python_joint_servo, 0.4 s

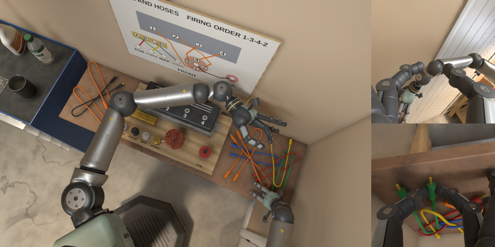R joints 93 18 -113 63 -53 9 16, 722 -112 19, 25 19 -95, -56 83 2, 7, tips 0 -15 145, 23 81 143, 0 10 146, -23 86 142. L joints 95 46 -95 74 9 56 -148, 690 91 438, 9 -99 4, -92 -7 38, 26, tips 0 23 145, 23 -103 129, 0 -21 147, -23 -102 129. Torso joints 699. Base. Camera 361 48 1309, 14 26 -96, 87 -50 0
right.servo_j([1.620, 0.322, -1.980, 1.094, -0.918, 0.156, 0.273])
right.gripper.move(0.007)
right.move_thumb(0.000, -0.015, 0.145)
right.move_index(0.023, 0.081, 0.143)
right.move_middle(0.000, 0.010, 0.146)
right.move_ring(-0.023, 0.086, 0.142)
left.servo_j([1.663, 0.803, -1.650, 1.297, 0.160, 0.977, -2.581])
left.gripper.move(0.026)
left.move_thumb(0.000, 0.023, 0.145)
left.move_index(0.023, -0.103, 0.129)
left.move_middle(0.000, -0.021, 0.147)
left.move_ring(-0.023, -0.102, 0.129)
torso.move(0.699)
base.move(0.000, 0.000, 0.000)

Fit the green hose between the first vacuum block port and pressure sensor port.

right.servo_j([1.633, 0.446, -1.959, 1.287, -0.917, 0.078, 0.307])
right.gripper.move(0.000)
right.move_thumb(0.000, -0.009, 0.143)
right.move_index(0.023, 0.081, 0.144)
right.move_middle(0.000, 0.003, 0.144)
right.move_ring(-0.023, 0.082, 0.143)
left.servo_j([1.662, 0.803, -1.650, 1.298, 0.161, 0.976, -2.581])
left.move_index(0.023, -0.102, 0.129)
